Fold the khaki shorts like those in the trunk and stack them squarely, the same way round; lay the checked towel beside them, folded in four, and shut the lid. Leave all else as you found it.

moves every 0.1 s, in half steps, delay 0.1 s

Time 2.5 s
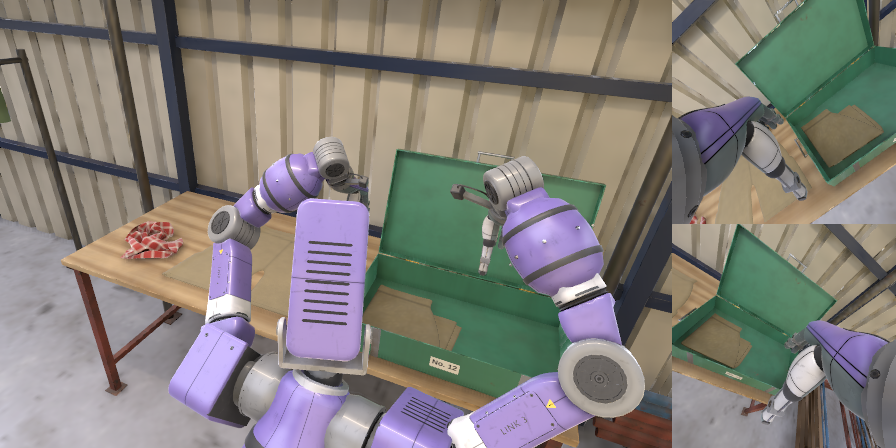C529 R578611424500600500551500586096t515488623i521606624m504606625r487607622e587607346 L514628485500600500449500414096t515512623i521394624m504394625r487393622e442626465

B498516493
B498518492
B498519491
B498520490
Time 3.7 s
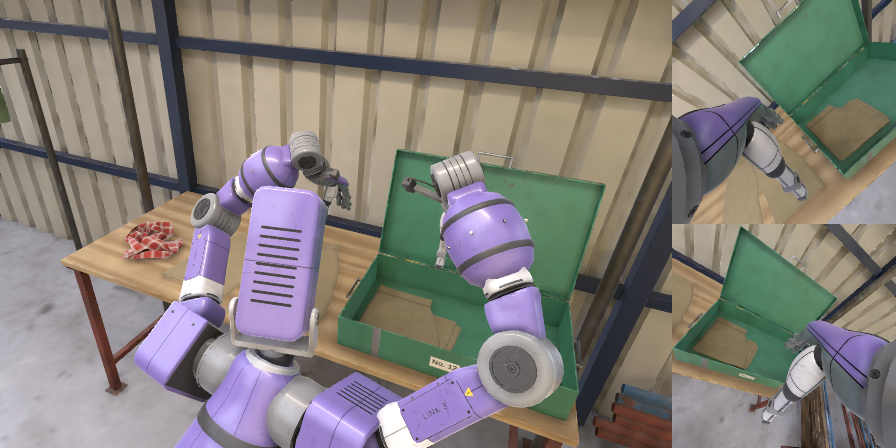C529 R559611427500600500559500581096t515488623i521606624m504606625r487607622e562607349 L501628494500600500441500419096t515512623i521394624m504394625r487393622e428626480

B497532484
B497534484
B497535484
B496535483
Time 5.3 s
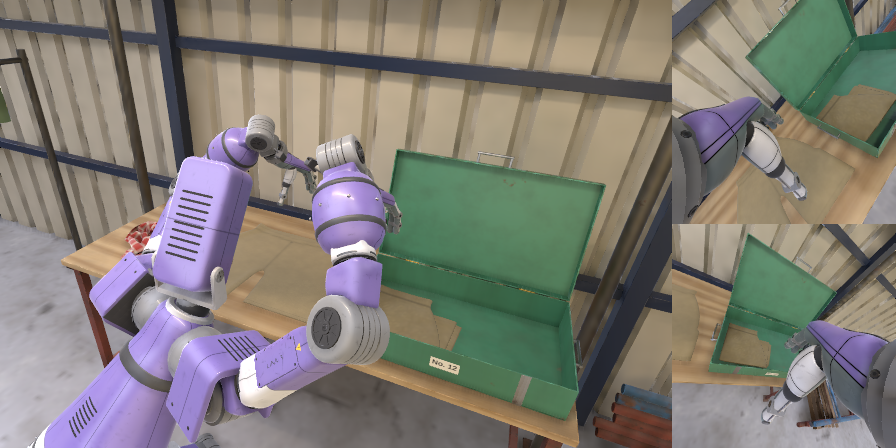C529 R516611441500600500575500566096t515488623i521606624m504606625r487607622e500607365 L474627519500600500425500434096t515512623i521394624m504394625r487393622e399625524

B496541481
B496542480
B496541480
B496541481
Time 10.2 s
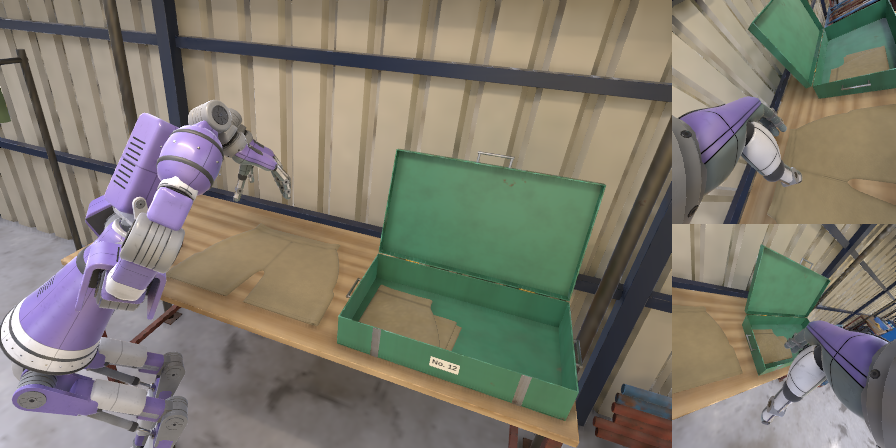C529 R456611484500600500594500535096t515488623i521606624m504606625r487607622e415607418 L441647589500600500403500478064t515493624i521414626m504414625r488414622e364642615

L485574566499514501500t500489499i500505499m500503499r500504500
L487574565500514500500t499500500i500503500m500503500
L485576566500514500500t500496500i500505500m500505500r500503500
L485576566500514500500t500498500m500500501
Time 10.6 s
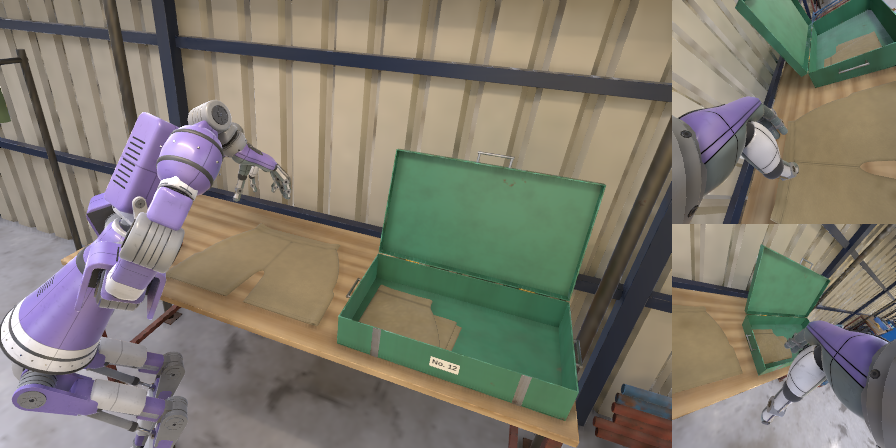C529 R456611484500600500594500535096t515488623i521606624m504606625r487607622e415607418 L438663604500600500401500489048t515483624i521421625m504420625r488421622e352652620

L485574566500514500500t501481497i500510499m500504499
L485574566500514500500t500499500i500502500m500502500
L485574566500514500500
L485576569500516500500
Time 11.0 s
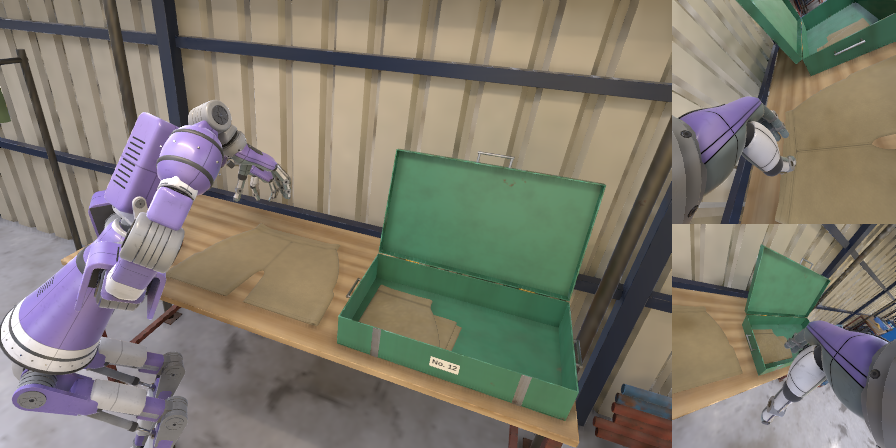C529 R456611484500600500594500535096t515488623i521606624m504606625r487607622e415607418 L435680618500600500400500499033t515474623i521427625m504424625r488423622e343659621

L485576569500514500500
L487574565501514499500
L485576566501514499500
L485574563500514500500e503510500
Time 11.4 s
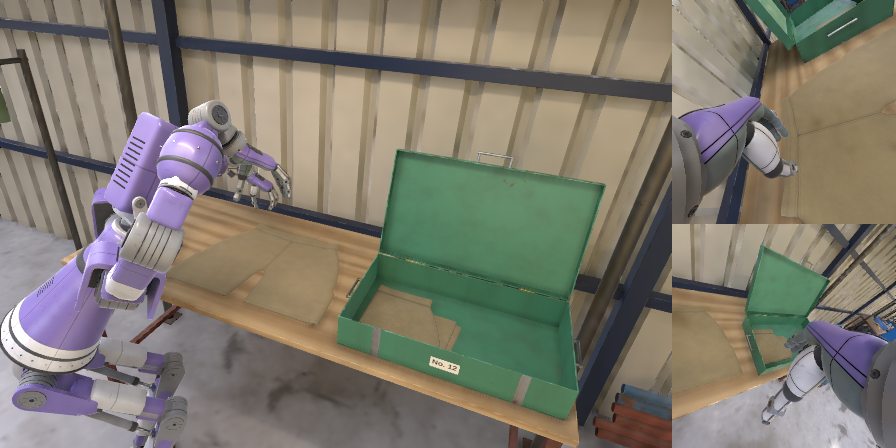C529 R456611484500600500594500535096t515488623i521606624m504606625r487607622e415607418 L432696633500600500401500511043t515482624i521424625m504424625r488423622e338664621

L485578566500514500500
L487572565501514499500
L489558552500512500500
L492540535500508500500
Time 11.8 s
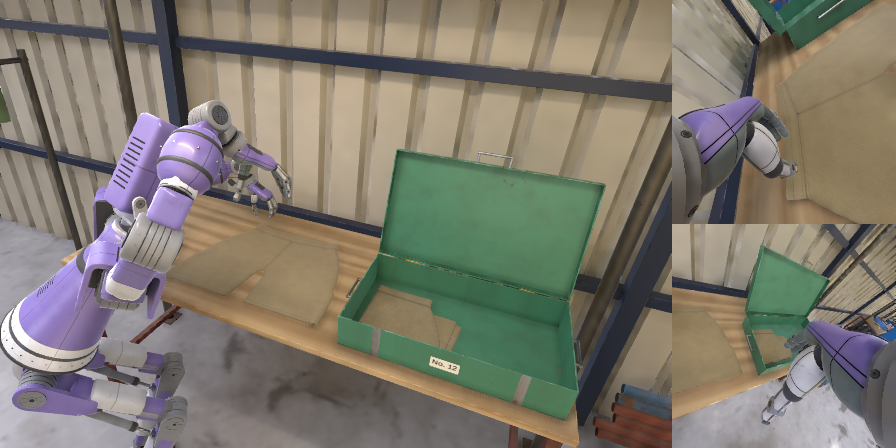C529 R456611484500600500594500535096t515488623i521606624m504606625r487607622e415607418 L429712647500600500402500521043t515482624i521424625m504424625r488423622e341667621

L495520518
hold
hold
hold
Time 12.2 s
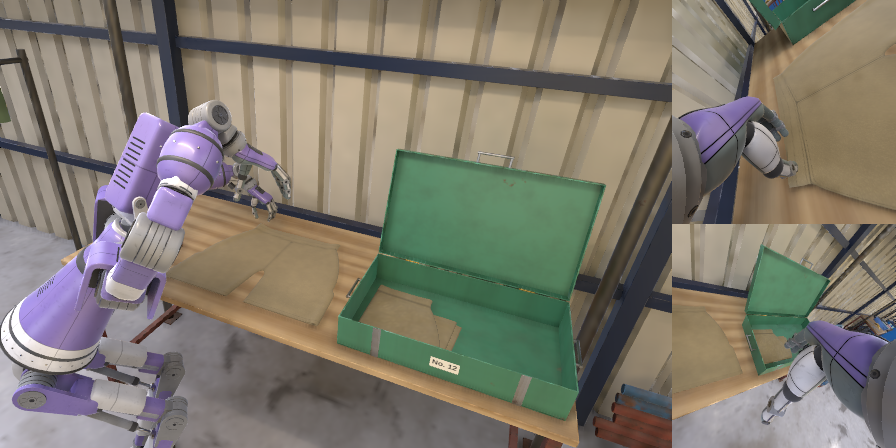C529 R456611484500600500594500535096t515488623i521606624m504606625r487607622e415607418 L428718652500600499403500525043t515482624i521424625m504424625r488423622e344669621

hold
R500498497501500499500
R500496489504500499500
R501494480506500497500e489506480
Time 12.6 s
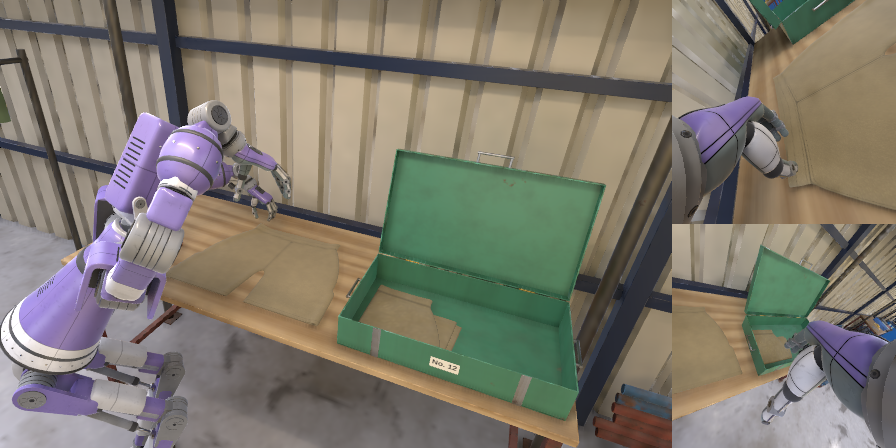C529 R456611484501600501594499535096t515488623i521606624m504606625r487607622e415608417 L428718652500600500403500525043t515482624i521424625m504424625r488423622e344669621

R501494475507500496500e482506473
R501492469510500496500e478510465
R502492462514500495500e477516458
R501492455516498493500e473522451
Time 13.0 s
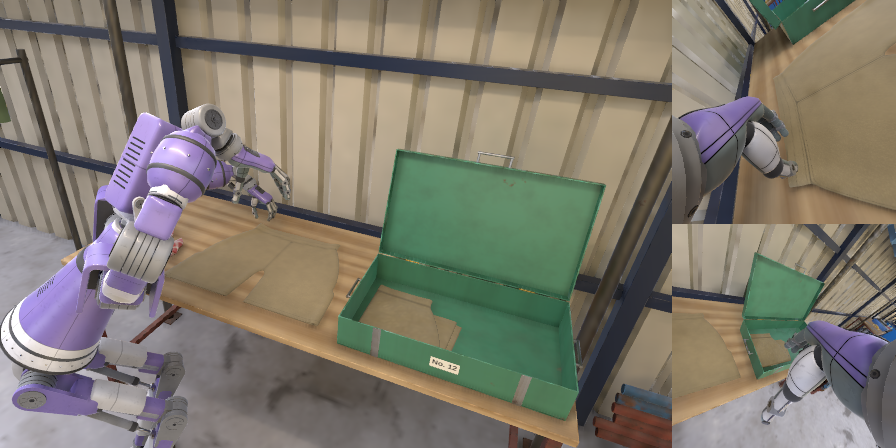C529 R456609478503600508594494535096t515488623i521606624m504606625r487607622e412609412 L428718652500600500403500525043t515482624i521424625m504424625r488423622e344669621

R499492452520498492500e472530447
R499494449523496492500e472538444
R497498448524494491500e470544443
R496500449527492491500e472554441
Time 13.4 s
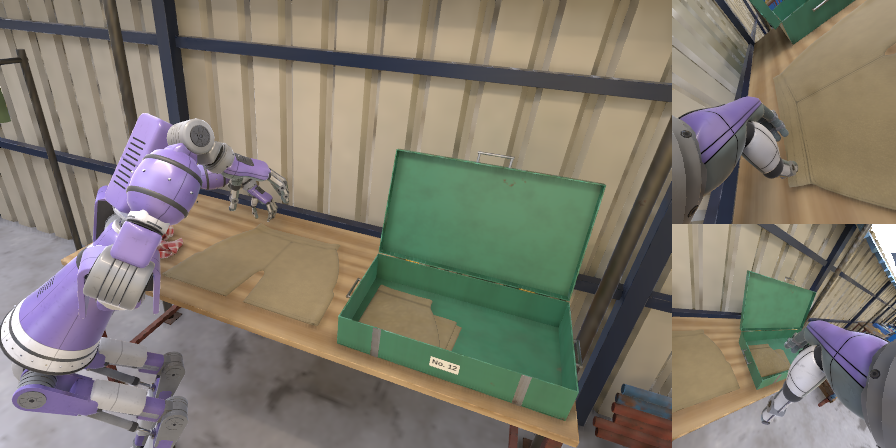C529 R456608468509597523592483535096t515488623i521606624m504606625r487607622e406616400 L428718652500600500403500525043t515482624i521424625m504424625r488423622e344669621

R494502450531490490500e475564441
R493506457534486490500e480572447
R491508467537482490500e487584452
R489510477540480487500e497592459
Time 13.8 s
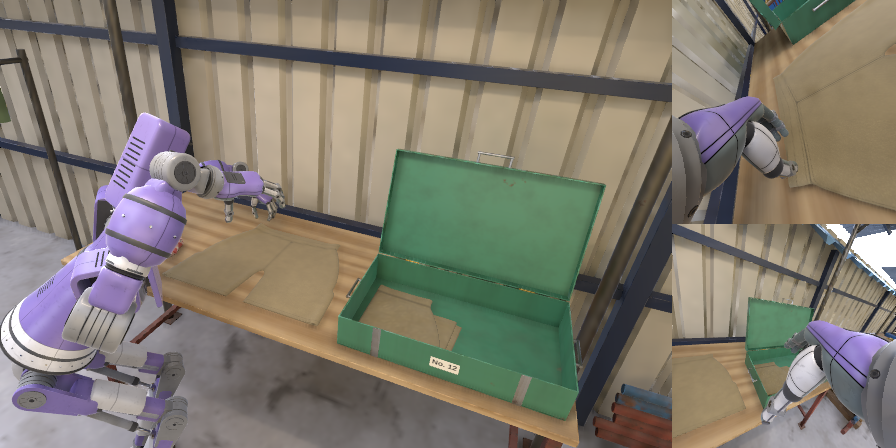C529 R455609459513585550586464538096t515488623i521606624m504606625r487607622e400634385 L428718652500600500403500525043t515482624i521424625m504424625r488423622e344669621

R486508488543476487500e507598469
R482506504544470486500e516604479
R477502519546466484500
R468494533547462483500e546598508
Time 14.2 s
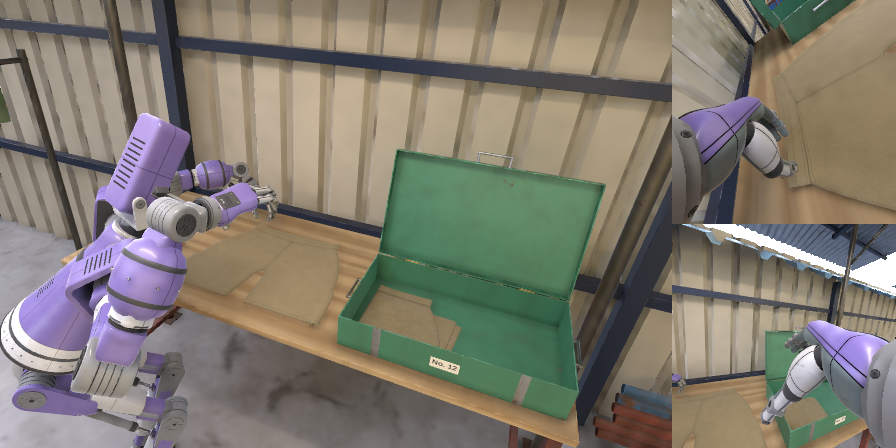C529 R450609460508563578572442539096t515488623i521606624m504606625r487607622e404656381 L428718652500600500403500525043t515482624i521424625m504424625r488423622e344669621

R461488546547456483500e560598526
R460486560544454483500e575588545
R481504573536456491500e583576562
R514532588523462501500e588570579
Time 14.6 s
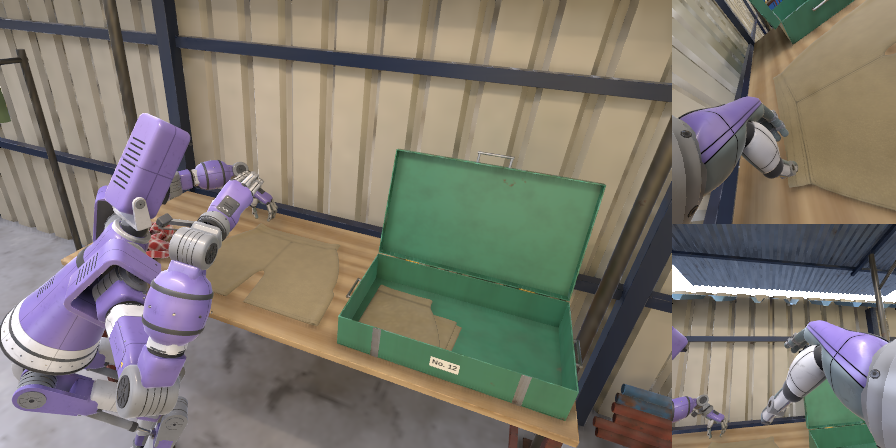C529 R443606471489538592553424537096t515488623i521606624m504606625r487607622e414671386 L428718652500600500403500525043t515482624i521424625m504424625r488423622e344669621

R538560607507468507500e588564593
R539576628494472508500e578552600 L501502501500502500500
R518584650489470505500
R490582661486468500500 L500500500500500500500
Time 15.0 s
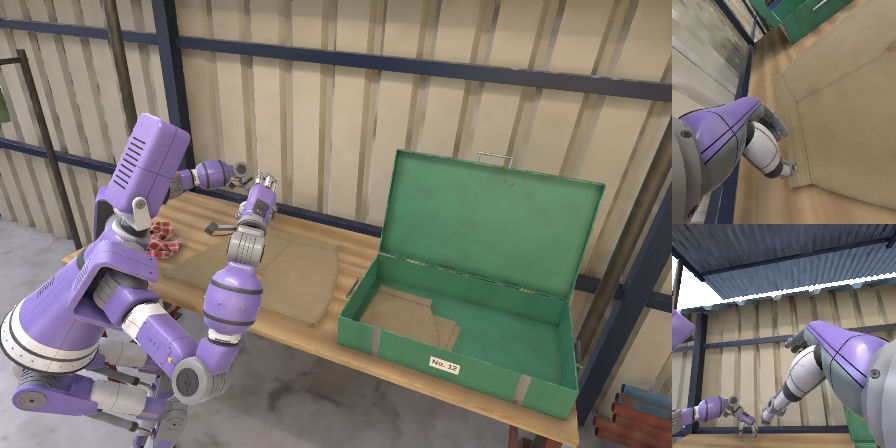C529 R448619496465534587546425547096t515488623i521606624m504606625r487607622e433684406 L428718652500600500403500525043t515482624i521424625m504424625r488423622e344669621

R461584672482466495500
R434580667479466490500
R408580662476466484500e535496621
R388582650477464478500e526484618
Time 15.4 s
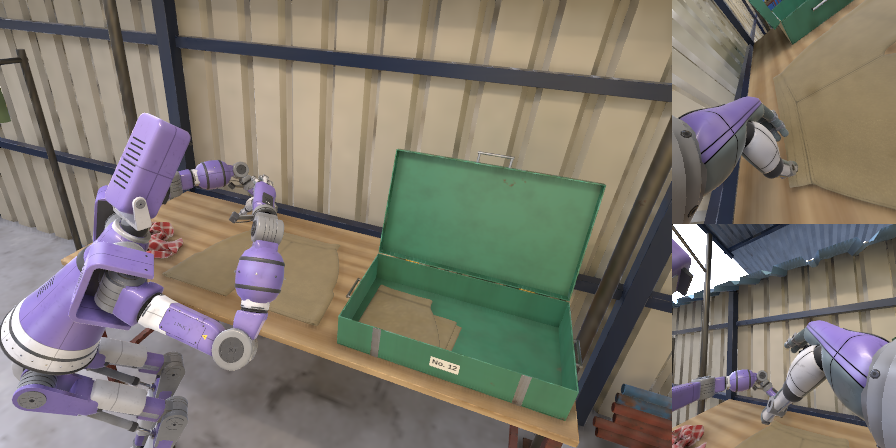C529 R437637532446547569526431567096t515488623i521606624m504606625r487607622e445688432 L428718652500600500403500525043t515482624i521424625m504424625r488423622e344669621

R373588636477464472500e516480619
R368588614478466468500e507476612
R360592596478466465500e498472609
R365596575480468464500e490470600
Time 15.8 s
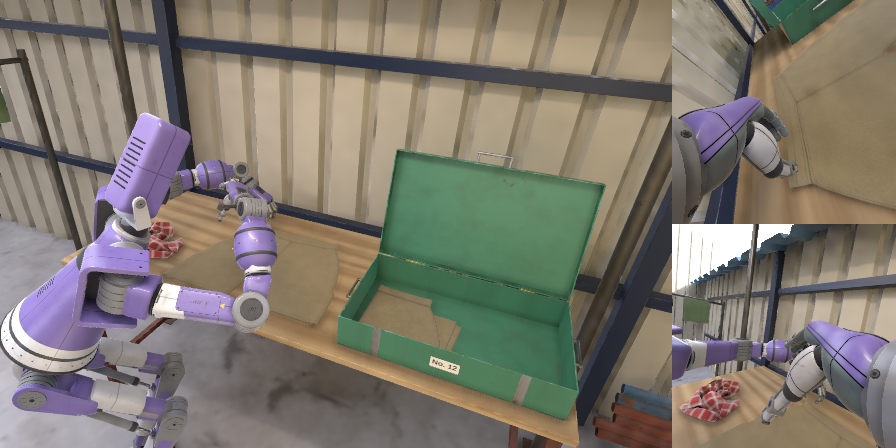C529 R408656559442569543491442581096t515488623i521606624m504606625r487607622e449684459 L428718652500600500403500525043t515482624i521424625m504424625r488423622e344669621

R368600559481468463500e485468597
R381600541483470461500e479468589
R393600527486470461500e474470583
R406596514488472461500e473472570
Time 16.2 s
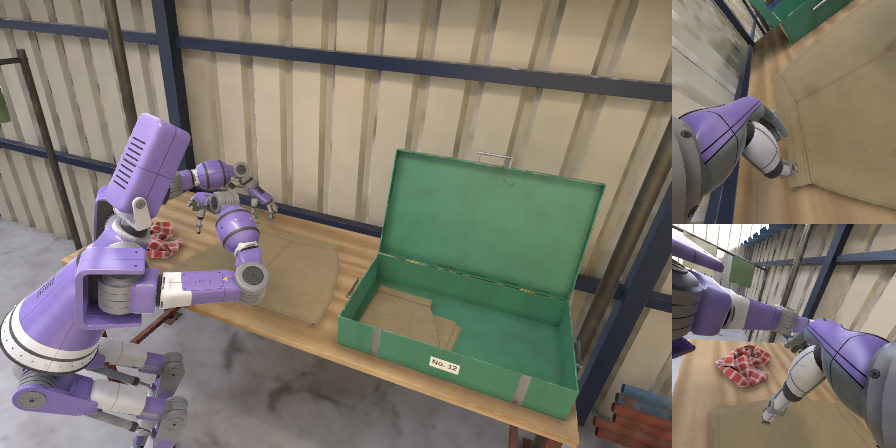C529 R381678570457588519457461581096t515488623i521606624m504606625r487607622e446677480 L428718652500600500403500525043t515482624i521424625m504424625r488423622e344669621

R421592506490476463500e471474563
R435584501491478467500e472474554
R449576496492480471500e472476549
R459568492494482473500e475482540
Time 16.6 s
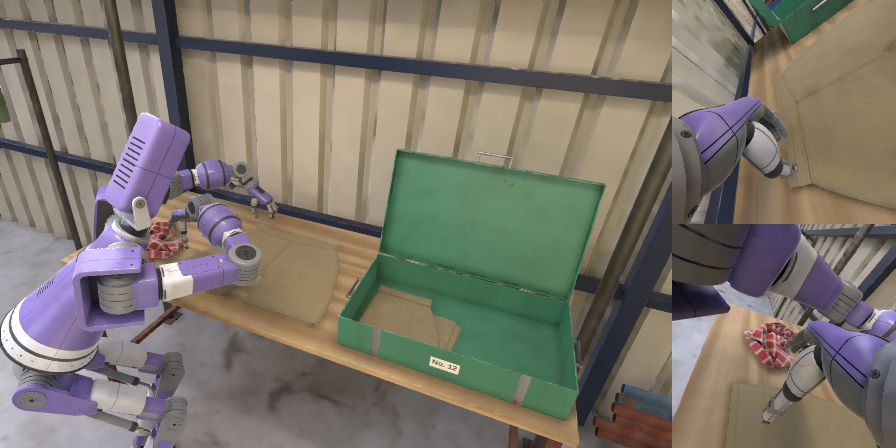C529 R365698570479598506435482573096t515488623i521606624m504606625r487607622e440671494 L428718652500600500403500525043t515482624i521424625m504424625r488423622e344669621

R468558492495484474500e476488533
R476546492495486480500e479486528
R483536491498490486500e485488519
R489526494499492490500
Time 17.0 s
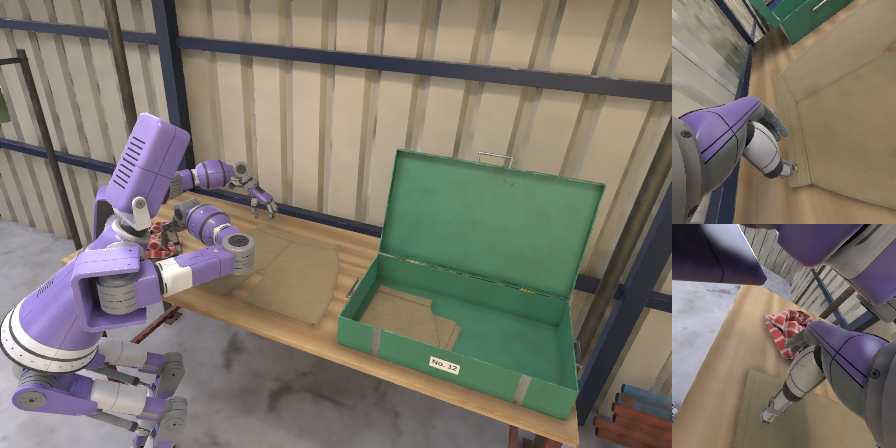C529 R359711568497600500424498565096t515488623i521606624m504606625r487607622e434667503 L428718652500600500403500525043t515482624i521424625m504424625r488423622e344669621

R494514497499496493500
hold
hold
hold
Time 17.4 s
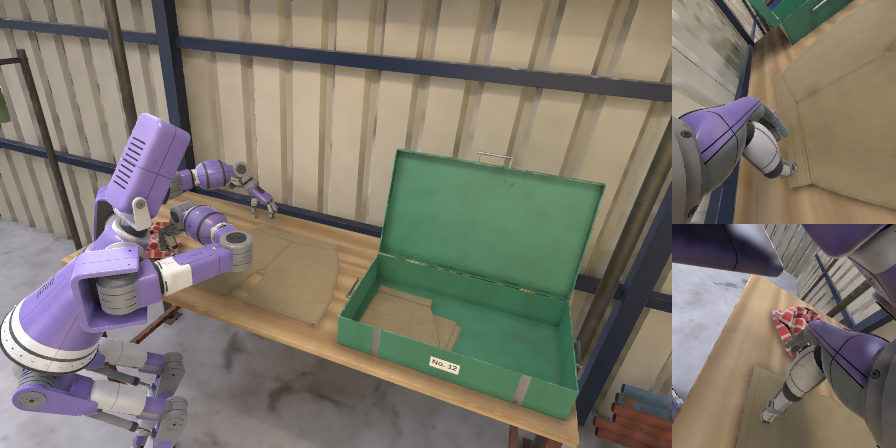C529 R358713568500600500423500564096t515488623i521606624m504606625r487607622e433667504 L428718652500600500403500525043t515482624i521424625m504424625r488423622e344669621

R500506500t500505501i500495501m500495500r500495500 L500506500
R499514499501498501500t500510501i500490501m500489500r500489500 L499510501500502500500
R499520499500496500500t500511501i500488501m500488500r500488500 L498514504500504500500
R500524497500496500500t500513500i500488500m500488500r500488500 L498518504500504500500
R499526499500496500500t500512500i500489500m500488500r500488500 L497520503500504500500
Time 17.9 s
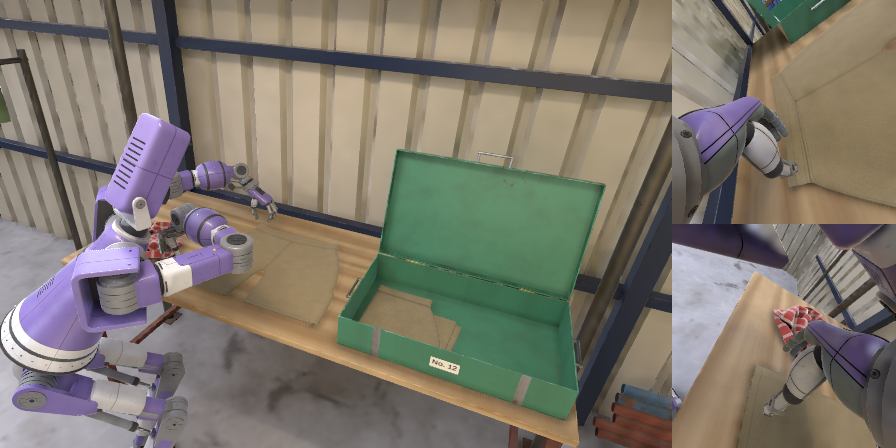C529 R358715568500600500422500563083t515497624i521595626m504596625r488596622e433669504 L428719652500600500404500527043t515482624i521424625m504424625r488423622e344670621

R499528499500496500500t500512500i500489500m500488500r500488500 L497520503
R499526499500496500500t500512500i500489500m500488500r500488500 L498520504500504500500
R499526499501496501500t500505500i500498500m500499500r500495500e499528496 L498520504500504500500
R500528500501496501500t501519498i500491499m500496499r500496500e497536494 L498520504500504500500
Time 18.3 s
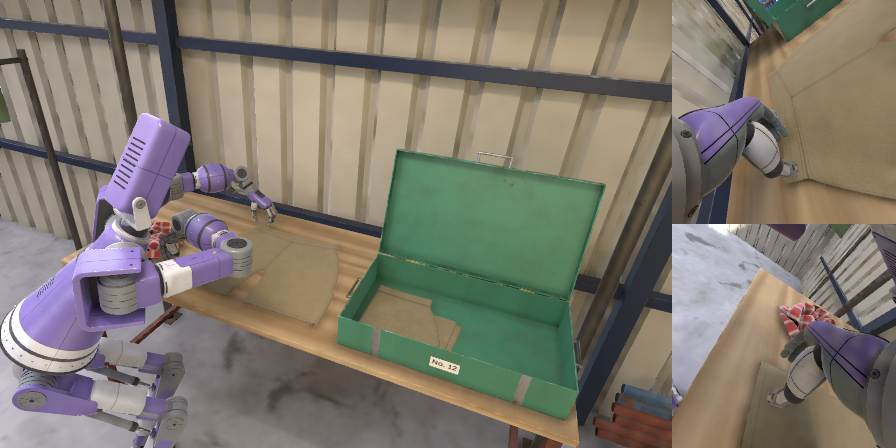C529 R358721567500600500420500560054t515512624i521581626m504581625r488581622e433672504 L427724653500600500404500529043t515482624i521424625m504424625r488423622e345672621

R500528500500496500500t500501500i500497500m500496500r500498500e496536496 L498518504500504500500
R499526499500496500500t500506499i500494499e494534497 L497520503500504500500
R499526499500496500500t499494500i500501500e496532496 L497520503
R501520499t500497500e495532494 L500514503500502500500
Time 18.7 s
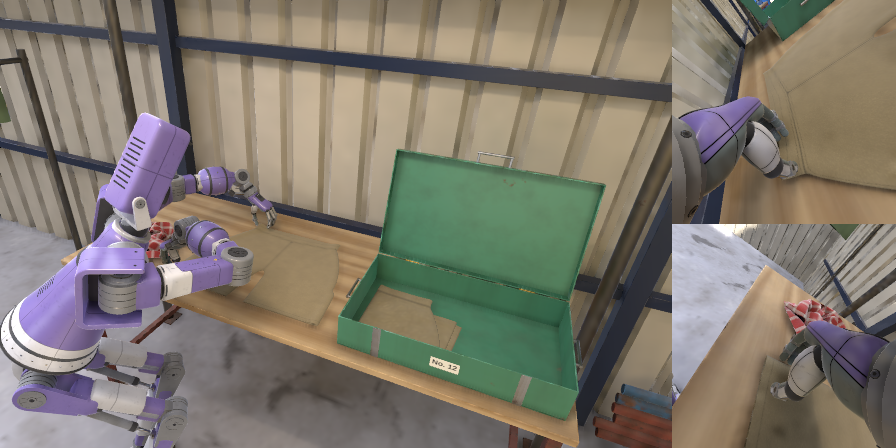C529 R357728567499600500418499557039t515521624i521574625m504576625r488577622e432681503 L426729654500600500405500532043t515482624i521424625m504424625r488423622e347674621

R500514497500498500500e496524496 L500510503
R500506500e496514498 L499504501500502500500
hold
R500500500 L500500500
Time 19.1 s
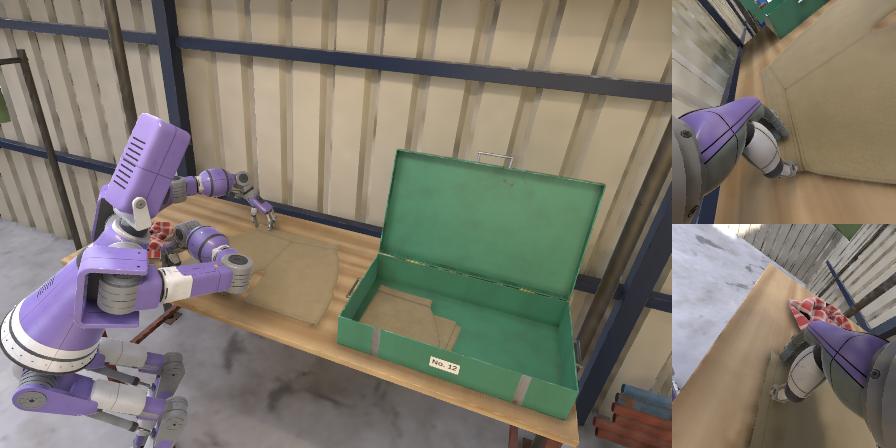C529 R358730567499600500417499556043t515518624i521576625m504576625r488577622e431685502 L426730655500600500406500534043t515482624i521424625m504424625r488423622e348674620

hold
R500502500
R500504500 L500504500
R500506500e496516498 L500506500
R500506500e494520497
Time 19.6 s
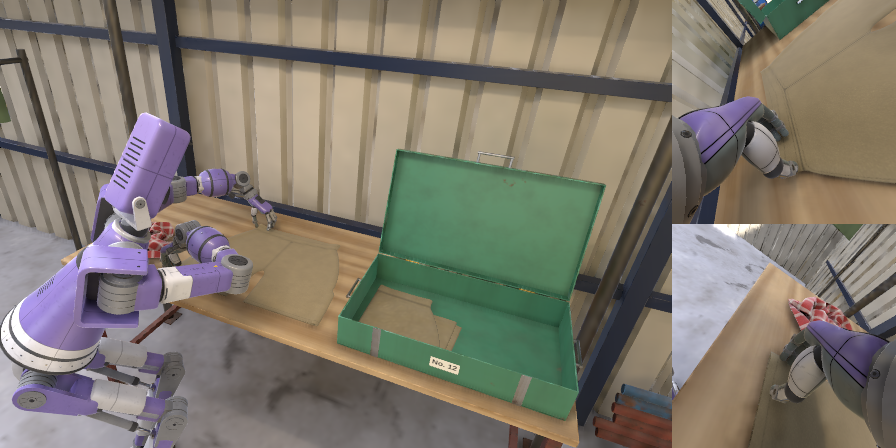C529 R357731567499600500417499556043t515518624i521576625m504576625r488577622e431685502 L426731655500600500406500533043t515482624i521424625m504424625r488423622e348674620

Re497508500 L500502500
hold
hold
R500502500e496508498 L500502500
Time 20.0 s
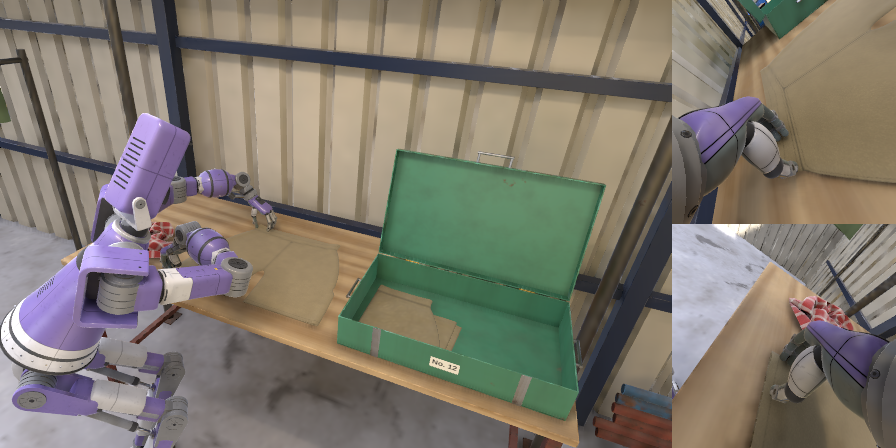C529 R358732567499600500417499556043t515518624i521576625m504576625r488577622e430688502 L426732654500600500406500533043t515482624i521424625m504424625r488423622e348675620

R500504500e494516497 L500504500
R500504500e496512498 L500504500
hold
hold
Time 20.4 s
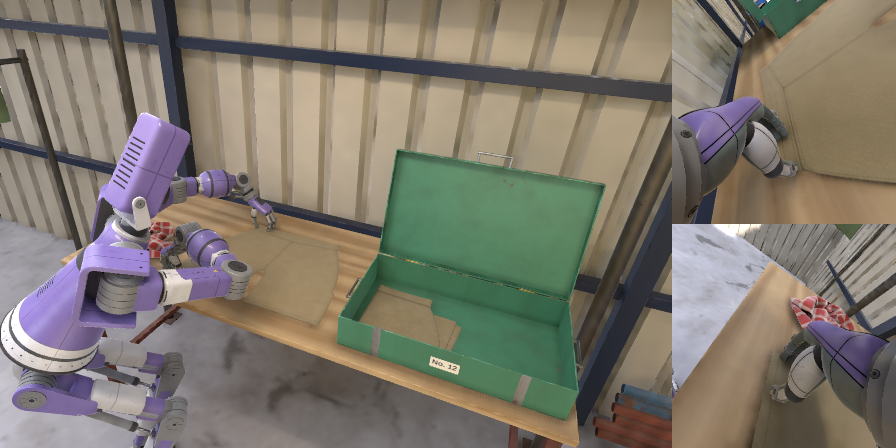C529 R357732567499600500417499556043t515518624i521576625m504576625r488577622e430690501 L426732654500600500406500533043t515482624i521424625m504424625r488423622e348675620

R500502500 L500504500
R500504500 L500506500
R500504500 L500506500
Li500499500
Rt500500501
hold
Rt500502500i500498500m500497500r500497500 Lt500498500i500502500m500502500r500503500
Rt500505500i500496500m500495500r500495500 Lt500495500i500505500m500505500r500505500
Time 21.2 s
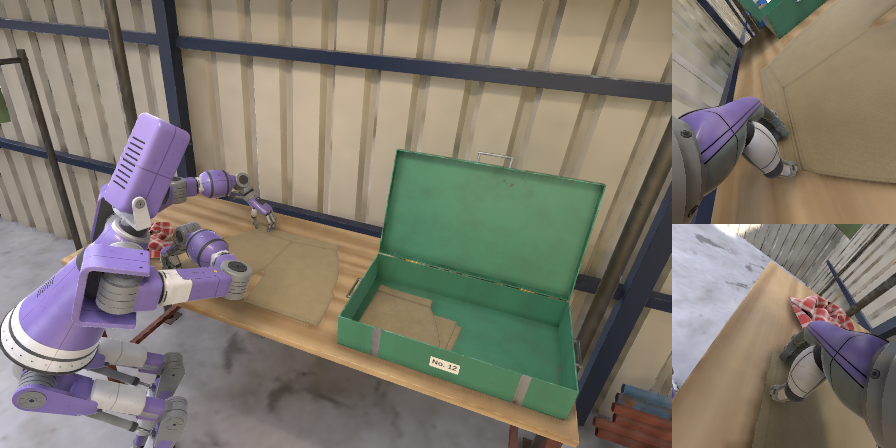C529 R357732567499600501417499556043t515518625i521576625m504576625r488577622e429690501 L426732654501600500406501533043t515482624i521424625m504424625r488423622e348675620

Ri500496500m500495500r500495500 Lr500505500
Rt500505500i500496500m500495500r500495500 Lt500495500i500505500m500505500r500505500
Rt500505500i500496500m500495500r500495500 Lt500496500i500505500m500505500r500505500
Rt500505500i500496500m500495500r500495500 Lt500496500i500505500m500505500r500505500
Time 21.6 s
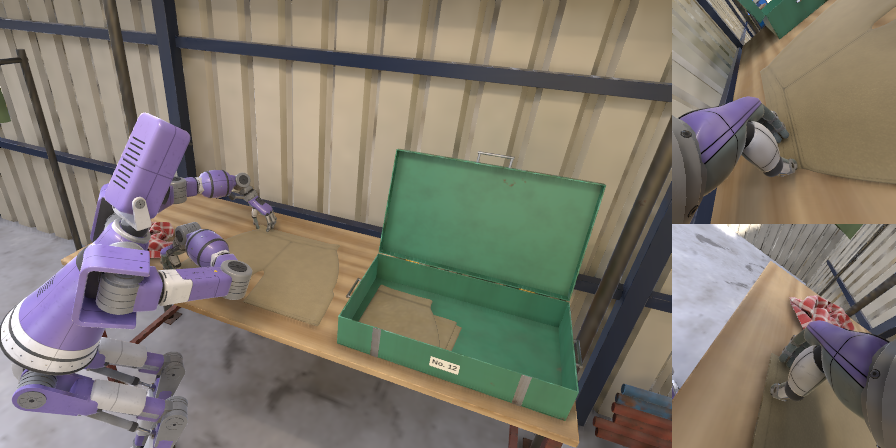C529 R357732567500600500417499557035t515520625i521571625m504570625r488571622e430690501 L427732654501600500406501533034t515478624i521429625m504429625r488430622e348675620

Rt500506500i500496500m500495500r500495500 Lt500495500i500505500m500505500r500505500
Rt500506500i500496501m500495500r500495500 Lt500495500i500506500m500505500r500505500
Rt500507499i500496500m500495499r500495500 Lt500495500i500506500m500505500r500505500
Rt501508500i500495500m500494500r500495500 Lt500494500i500506500m500506500r500505500
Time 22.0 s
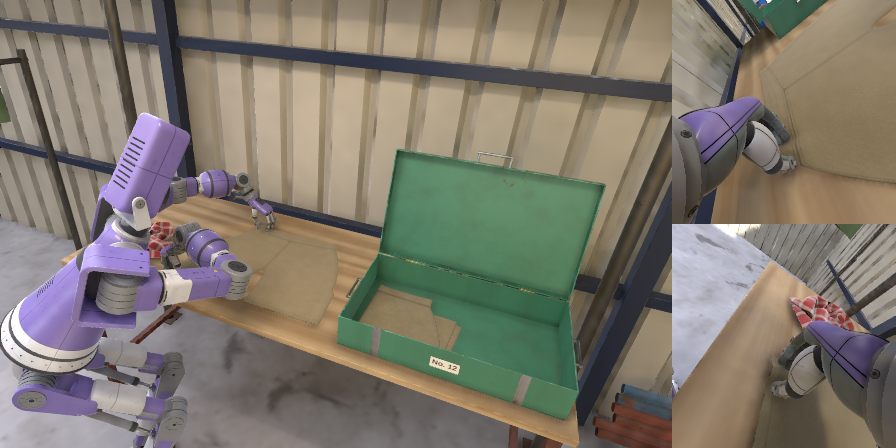C529 R357732567500600500417499557026t514524625i521566626m504564626r488564622e430690501 L427732654501600500406501533025t515474625i521434626m504433626r488436622e348675620

Ri500494500m500495500r500495500 Lt500494500i500507500m500506500r500505500
Rt501506500i500495500m500495500r500495500 Lt500494500i500507500m500506500r500505500
Rt501508499i500494500m500494500r500494500 Lt499494499i500508499m500506499r500505500
Rt501509499i500494500m500494500r500494500 Lt499493499i500509499m500506499r500505500
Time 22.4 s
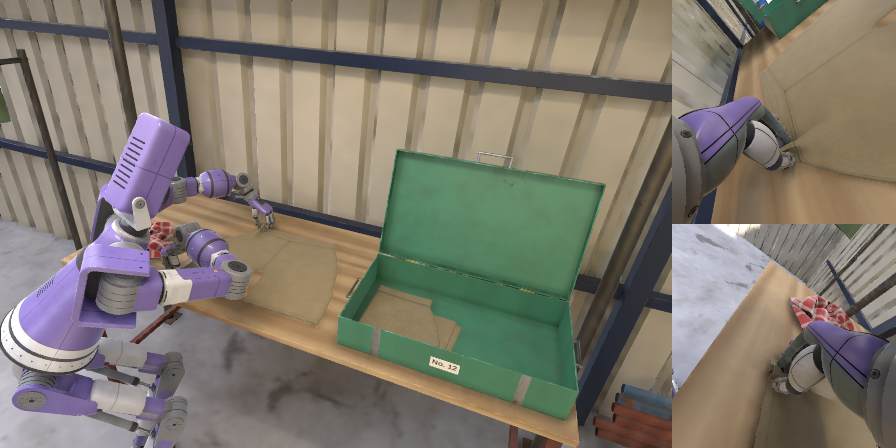C529 R357732567500600500417499557016t514529625i521560626m504559626r488559622e430690501 L427732654501600500406501533015t516469625i521439626m504439626r488442622e348675620

Ri500494499m500494499r500494500 Lt499494499i500508499m500506499r500505500
Rt501502499i500492499m500493499r500494500 Lt500495500i500508499m500505500r500505500
Ri500492499m500494499r500494500 Lt500494500i500502499m500505500r500506500
Ri500492498m500494499 Lt500498500m500506500r500505500
